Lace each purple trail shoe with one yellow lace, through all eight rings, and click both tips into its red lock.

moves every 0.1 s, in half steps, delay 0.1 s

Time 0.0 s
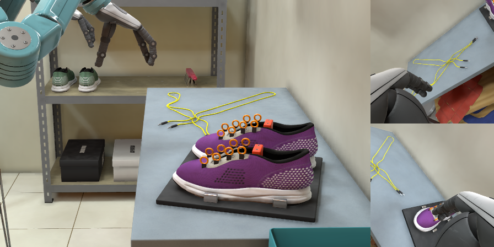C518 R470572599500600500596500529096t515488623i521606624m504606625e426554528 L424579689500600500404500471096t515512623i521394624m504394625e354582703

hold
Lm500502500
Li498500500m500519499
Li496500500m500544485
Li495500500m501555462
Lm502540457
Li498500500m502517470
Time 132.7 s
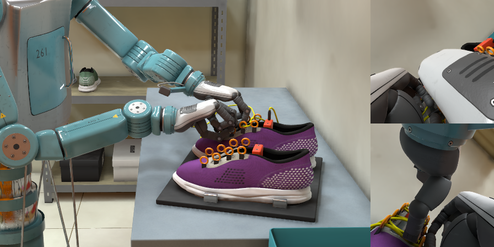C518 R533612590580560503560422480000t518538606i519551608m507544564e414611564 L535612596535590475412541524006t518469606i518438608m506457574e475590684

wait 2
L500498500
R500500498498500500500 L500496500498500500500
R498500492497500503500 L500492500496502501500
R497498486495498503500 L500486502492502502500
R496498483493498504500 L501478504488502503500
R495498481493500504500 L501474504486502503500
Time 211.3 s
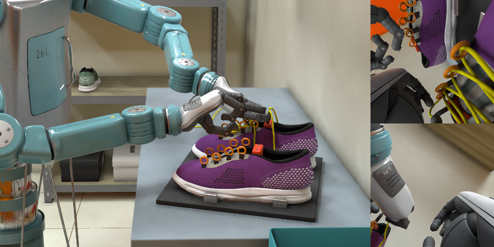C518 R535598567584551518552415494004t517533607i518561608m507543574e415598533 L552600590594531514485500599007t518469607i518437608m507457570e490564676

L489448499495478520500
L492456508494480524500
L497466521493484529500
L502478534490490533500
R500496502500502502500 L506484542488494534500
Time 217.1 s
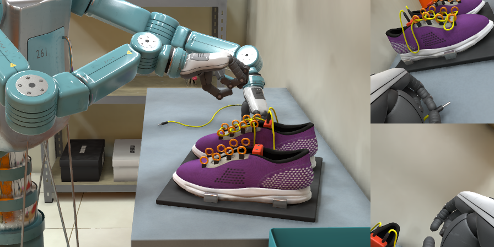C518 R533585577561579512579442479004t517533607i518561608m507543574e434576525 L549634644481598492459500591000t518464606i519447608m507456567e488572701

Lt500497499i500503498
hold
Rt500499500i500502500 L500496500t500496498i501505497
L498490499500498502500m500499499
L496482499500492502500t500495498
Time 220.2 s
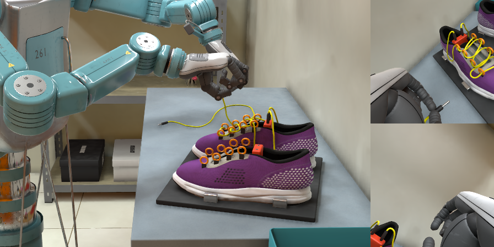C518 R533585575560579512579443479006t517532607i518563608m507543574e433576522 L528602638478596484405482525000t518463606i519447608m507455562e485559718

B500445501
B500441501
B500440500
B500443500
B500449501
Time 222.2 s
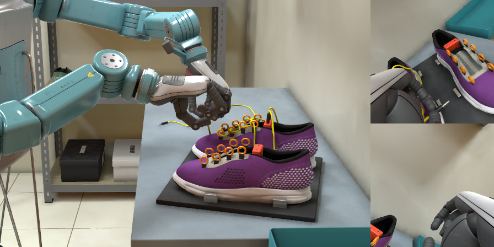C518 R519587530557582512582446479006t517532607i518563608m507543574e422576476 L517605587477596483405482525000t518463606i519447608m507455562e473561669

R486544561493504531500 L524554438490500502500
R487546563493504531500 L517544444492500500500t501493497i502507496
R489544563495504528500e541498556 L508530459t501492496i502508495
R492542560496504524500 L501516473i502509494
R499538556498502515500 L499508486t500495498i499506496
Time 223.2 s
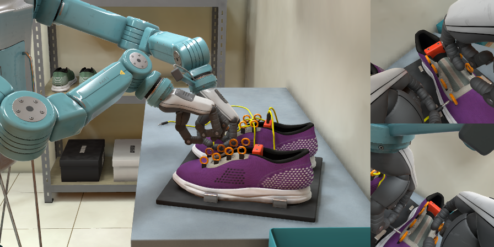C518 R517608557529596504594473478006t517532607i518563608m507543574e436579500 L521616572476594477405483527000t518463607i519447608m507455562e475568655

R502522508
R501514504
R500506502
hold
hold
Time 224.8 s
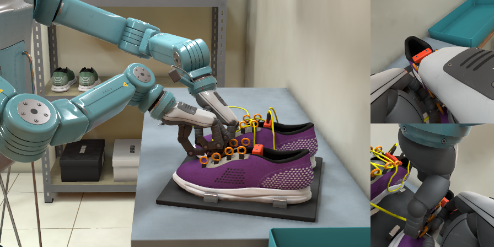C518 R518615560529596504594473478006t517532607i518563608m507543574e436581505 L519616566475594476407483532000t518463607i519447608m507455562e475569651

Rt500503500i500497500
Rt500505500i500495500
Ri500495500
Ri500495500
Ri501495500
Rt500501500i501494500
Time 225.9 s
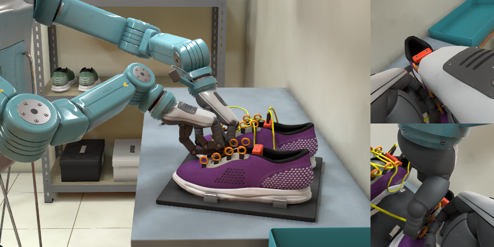C518 R518615560529596504594473478000t517539607i519552608m507543574e436581505 L519616566475594476407483532000t518463607i519447608m507455562e475569651

Rt502510493i502489493
Rm500500497
Rm500500497
Rm500500497 L500500500
Rm500500497 Lt501496498i501504497
Lt500499499i500502499
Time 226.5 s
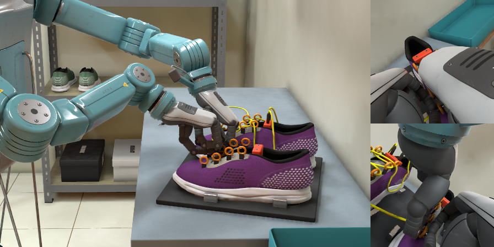C518 R518615560529596504594473478000t518538606i519551608m507543569e436581505 L519616566475594476407483532000t518463607i519447608m507455562e475569651

Rm500500497 Lt500501500i500499500
Lt500501500
Rm500500497 Lt500502500i500498500
Lt500503500i500497500
Lt500505501i499494500m500500501
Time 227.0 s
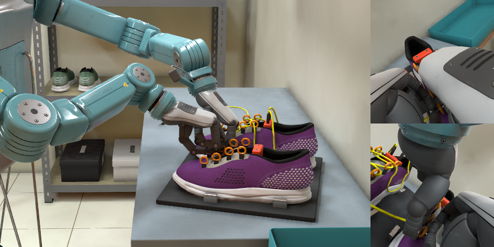C518 R518615560529596504594473478000t518538606i519551608m507544565e436581505 L519616566475594476407483532000t518465606i519445608m507455562e475568651

Rm500501499 Lt500505500i499493500m500501505
Lt500502500m500502507
Lt500499499i500497499m499502508
Lm499500506
Lt500499500m500500504
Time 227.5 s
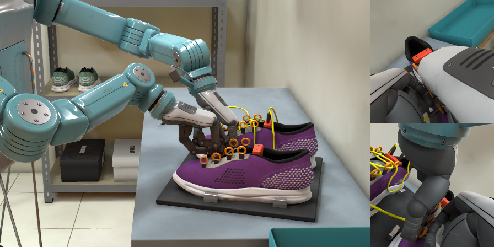C518 R518615560529596504594473478000t518538606i519551608m507544563e436581505 L519616566475594476407483532006t518469606i518438608m506457571e475569651

Lm500500502
R500500498 L500498500498500499500
R499500496496500501500 L500494502496498499500m500500501
R498496492488500503500 L501486504490496500500
R497494488481500505500 L501478504484494502500
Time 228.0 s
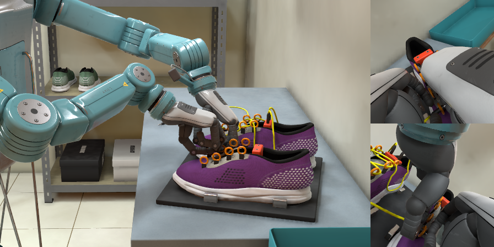C518 R518615560528596502594473479000t518538606i519551608m507544563e436581505 L519615566475593474406484531006t518468606i518437608m506457574e475569652

R495492487477500506500 L499474504480492501500
R495490487474500504500 L499472504480492501500e493498531
R497488486474498502500 L500478498480494503500
R497486486474498502500 L500484490481498505500
R496488484478500503500 L496492483481500505500
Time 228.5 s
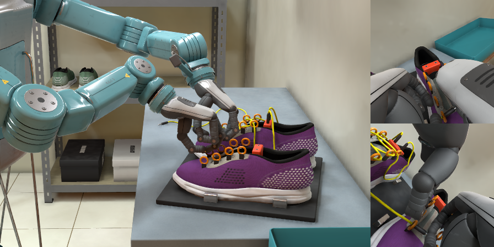C518 R517612555525595482595472485000t518538606i519551608m507544563e439577506 L519609566475587457405487528006t518468606i518437608m506457574e473569658

R496486484484500502500 L497494480481500505500
R494488485489498499500 L495498479483498504500
R495488487496496493500 L497498478484498500500
R497490488500494482500 L495500481489496490500
R498492492503490472500e483508463 L492504485495492481500
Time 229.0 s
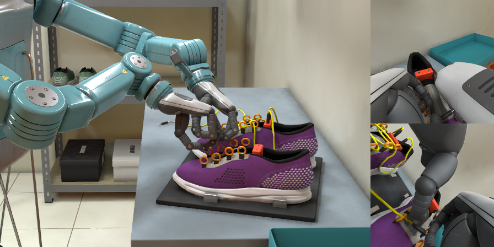C518 R516609551528592473594468490000t518538606i519551608m507544563e440575505 L518607560474579444405490529006t518468606i518437608m506457574e472573658

R497494497505488472500 L491506488500490475500
R496496499504490476500 L493508489502490475500
R498498500502494485500 L495508489501492481500
R500498500 L498508490499496488500
L498508492
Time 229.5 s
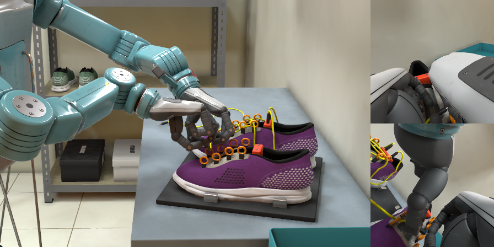C518 R516607551548585478587450496000t518538606i519551608m507544563e436578498 L517609557494582442403508522006t518468606i518437608m506457574e469578658

L499508494
Rt500510495i502489493m500501499
hold
L500500500
hold
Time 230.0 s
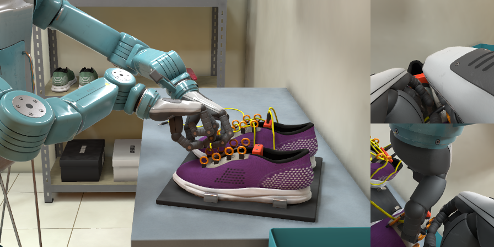C518 R516607551548585478587450496000t517538606i520551608m507545563e436578498 L517610556495581442403510522006t518468606i518437608m506457574e468580657

hold
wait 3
L498500499t500497500i500503500
Lt500495500i500505500
L498502499
Lt500502500i501505500
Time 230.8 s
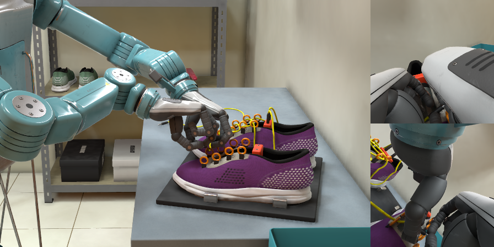C518 R516607551548585478587450496000t516538606i520551608m507545562e436578498 L517610556495581442403510522003t518466606i518440608m506457574e468580657

Li501505500
L500500500i501505500
Li500505500
Lt500498499i500501499
Lt500495498i500502498m500500498
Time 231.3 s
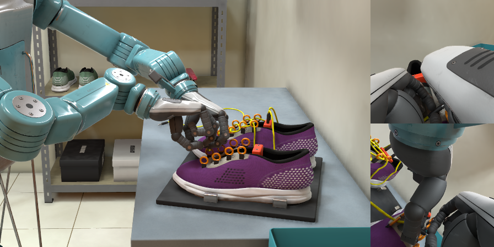C518 R516607551548585478587450496000t516538606i520551609m507545562e436578498 L517610556495581442403510522001t518468607i519447608m506457574e468580657

Lt500493497i501504497m500500497
Lt500494497i501505497m500500497
Lt500493498i501506497m500500497
Lt501494498m500500497
Rt503510494i502489492 Lt501494498i501506497m500500497
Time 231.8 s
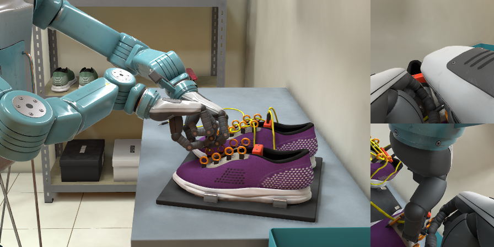C518 R516607551548585478587450496000t516538606i520551609m507545562e436578498 L517610556495581442403510522000t518464606i519448607m507457570e468580657

Lt501494497m500500497
Rt502505497i501494496 Lt501491496i502509495m500500497
Rt500501500i501500500 Lt501490495i502510494m500500497
Rt500499500i501501500 Lm500500497
Rt500498500i500502500 Lm500499498
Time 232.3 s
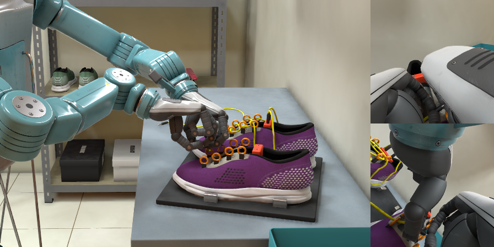C518 R516607551548585478587450496000t517538607i520551609m507545562e436578498 L517610556495581442403510522000t518464606i519448608m507457565e468580657

Rt500497500i500503501 Lm500499498
Rt500497500i500503500
Rt500491501i499510500m500499504
Rt500493500i498510499m500498507
Rt501496500i498507499m499498507
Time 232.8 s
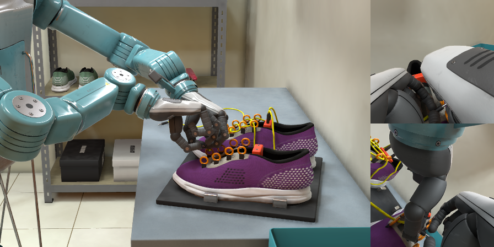C518 R516607551548585478587450496006t517531607i520559609m507545565e436578498 L517610556495581442403510522000t518464606i520448608m507456563e468580657

Rt501501500m499499507
hold
R500500498m500501503
R499498494m500501502
R497496488
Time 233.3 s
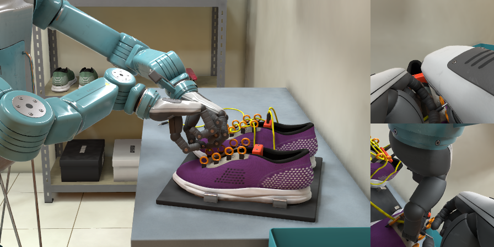C518 R516607550548585478587450496008t518531607i518564608m506543573e436578497 L517610556495581442403510522000t518464606i520448608m507456563e468580657

R496496484504498499500 L500500500504498499500
R496496484509498496500 L500498500507498496500
R496496484517496494500 L498496500515496494500
R495498489526494489500 L496496501527494491500
R497500488532492488500 L496496501534492487500
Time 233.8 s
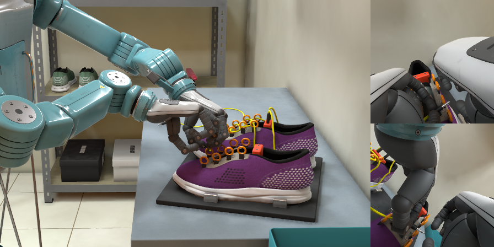C518 R515606547551585486585448493008t518531607i518564608m506544574e433579492 L517610556499586449403511521000t518464606i520448608m507456563e468580656

R498502490534492487500e466514463 L498496500536492487500e520478464
R498502492535492485500e465514466 L498496500536492487500
R498502492535492485500 L499496502536492487500
R498504490536490487500 L497496503536492487500
R498502492536490487500 L496496501536490487500
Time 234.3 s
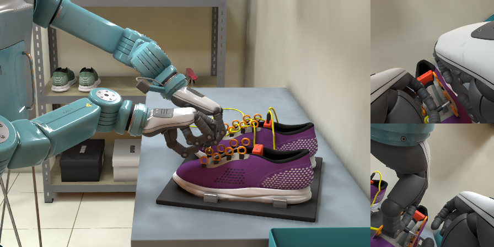C518 R515606546561578516579442482008t518531607i518564608m506544574e423583484 L516610558512597478403516518000t518464606i520448608m507456563e473575646

R500504492535492485500 L498498500536490487500
R500504492535492485500 L498498500536492487500
R498506492532492488500 L498500500536492487500
R499508496526494489500e470526505 L498500500534492487500
R500516500518496491500e480524511 L498504500526494489500
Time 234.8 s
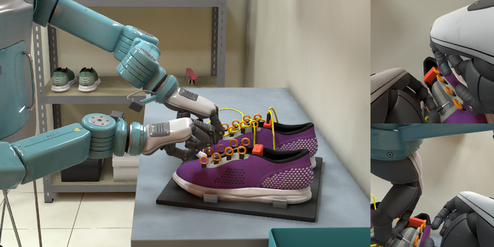C518 R515607545567561542574440470008t518531607i518564608m506544574e413590481 L516609559525596511404523516000t518464606i520448608m507456563e474571633

R501522506 L500510500515496494500
R502526508 L500512502508498498500
R502520508 L500508500
R501512504
hold
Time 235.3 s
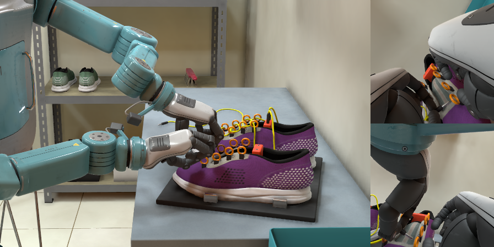C518 R515612547568557547573440467008t518531607i518564608m506544574e410595484 L516611560528594522404525516000t518464606i520448608m507456563e474571627

R500502500
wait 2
R500502500496502501500 L500504500496502499500
R500502502492504502500 L501508498490504500500
R500502506484508500500 L503510495482508500500e501506529
R500502508475512500500 L504510491474512502500e501508539
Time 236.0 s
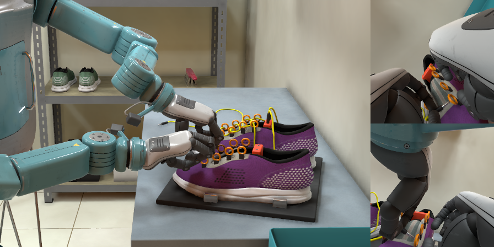C518 R515612547568558544573439468008t518531607i518564608m506544574e410595485 L516612560528594518405525517000t518464606i520448608m507456563e474571629

R500504510471516501500 L501512489470516503500e499514546
R502506508472516503500 L501512487468516504500e495518545
R501508506470516503500 L501508487470516505500
R501506504470516505500 L500508490472514505500
R500504506476512504500 L500506492478510503500
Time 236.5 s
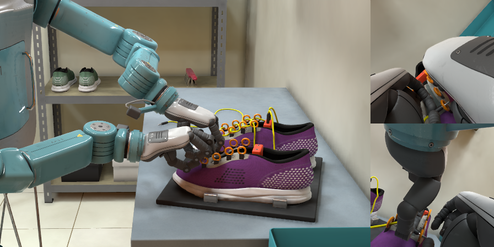C518 R515614547571567520570433474008t518531607i518564608m506544574e415595489 L517615556526596491406527522000t518464606i520448608m507456563e473575639

R501502504484508504500 L500504494486506503500
R500502500492504502500 L501500496494504501500
R500502500496502501500
hold
hold
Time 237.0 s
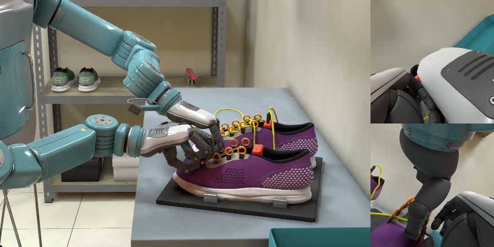C518 R515615548571571506570432478008t518531607i518564608m506544574e417595493 L517615554523595479407528525000t518464606i520448608m507456563e472576643

hold
Rt500505499i500495500
hold
Rt500504500i500495500
Ri501495500
Rt500501500i501495500
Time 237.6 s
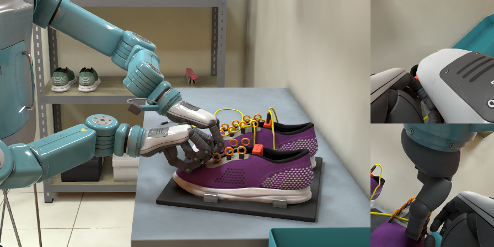C518 R515615548571571506570432478001t518535606i518559608m506544574e417595493 L517615554523595479407528525000t518464606i520448608m507456563e472576643

Rt500502500i501495500
Rt500502500i500495500
Rt500503500
Rt500503500 Lt502490496i502511493m500499500
Rt500504500
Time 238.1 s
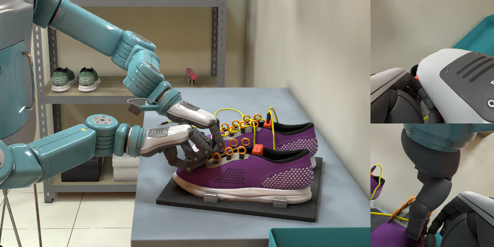C518 R515615548571571506570432478000t518538607i519552608m506544574e417595493 L517615554523595479407528525000t518464606i520448608m507456563e472576643

Rt500501499i500497498
Rt500503497i501495496m500500498
Ri501494496m500500497
Rt501505497i502493496m500500497
Rt501506497m500500497
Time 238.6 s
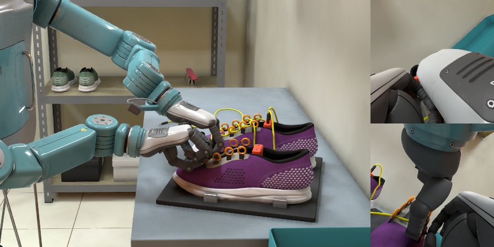C518 R515615548571571506570432478000t518538606i519552608m506544572e417595493 L517615554523595479407528525000t518464606i519448608m507455563e472576643

Rt501507497i501493496m500500497
R498500500i499492495m500500497 L500500500
Rt501508496m500500497
Rt501509495i500491494m500500497
hold
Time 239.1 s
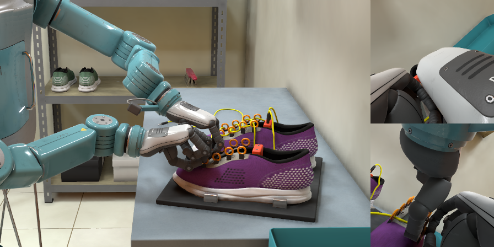C518 R515615548571571506570432478000t518539607i522552609m506544568e417595493 L517616554523595479407528525000t518464606i519448608m507455563e472577643

Rt502510494i500490493m500501498
hold
Lt501494497i502507495
Rt502511494i502489493m500500498 Lt500499499i500501499
Lt500501500i499499500
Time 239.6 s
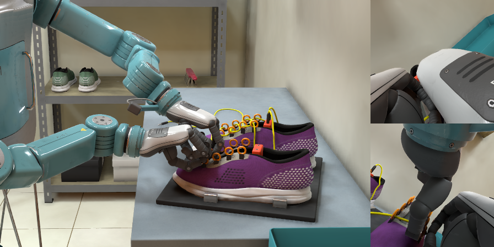C518 R515615548570571506570432478000t518539607i519551608m506545565e417595493 L517615554523595479407528525000t518464606i520448608m507455563e472576643

Lt500502500i498499500
Lt500502500i499498500
Lt500503500i499497500
Lt500506501i499491499m500501503
Lm500502505
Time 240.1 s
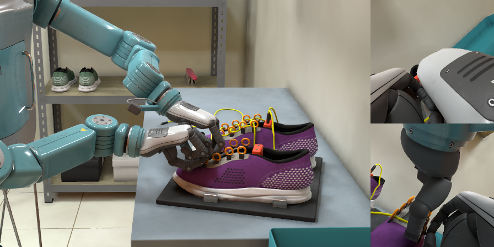C518 R515615548571571506570432478000t518539607i520551609m506545563e417595493 L517615554523595479407528525002t518467606i519446608m507455563e472576643

Lt499501500m500502507
Lt499498499m500501507
Lm500500506
hold
Lt500499500
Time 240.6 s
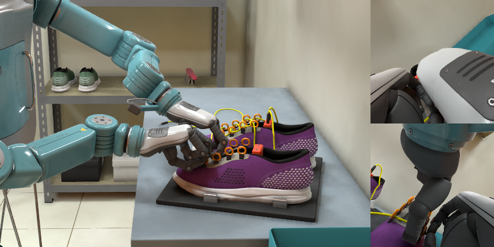C518 R515615548571571506570432478000t518539607i520551609m506545563e417595493 L517615554523595479407528525007t518469606i518438608m507457572e472576643

R500500498 L500498500498500500500
R499500494499500502500 L500494502496500501500
R497500488495500503500 L501486504492502502500
R496498483493498504500e503486481 L501478504488502503500
R495498481493498504500 L501476504486502503500
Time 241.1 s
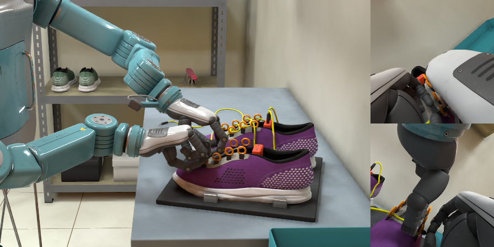C518 R515615546569572504571433480000t518539607i520551609m506545563e417595492 L517613554522594475407528524006t518468606i518438608m507457574e472576645

R497498478495500503500 L500478500486502503500
R495500479494500501500 L500484494488502503500
R495496479496500501500 L496492484490502502500
R495496479496500501500 L495496479492500502500
R495494481496500501500 L494498475494500501500
